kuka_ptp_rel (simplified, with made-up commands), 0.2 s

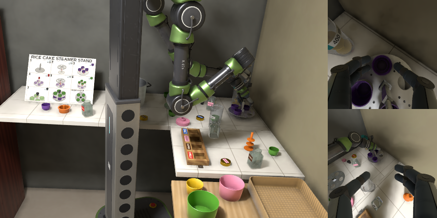R joints 9 -5 138 66 -108 68, 471 -116 1246, 66 39 -64, 51 -86 0, 54, tips 0 -36 145, 12 35 147, -12 35 147. L joints -6 27 54 39 -47 77, 751 130 963, 52 14 -84, 22 -97 -3, 51, tips 0 34 145, 12 -34 147, -12 -34 146. Torso joints 817. Base. Camera -469 -1354 1708, 36 84 -41, 93 -36 8

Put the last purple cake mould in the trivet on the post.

R: GRIP(54.6)
L: PTP_REL {A1 0.02, A2 -0.92, A3 5.65, A4 -2.31, A5 -3.81, A6 3.64}
L: GRIP(53.4)
L: SET_thumb({thumb_x 0.0, thumb_y 1.0, thumb_z 0.0})
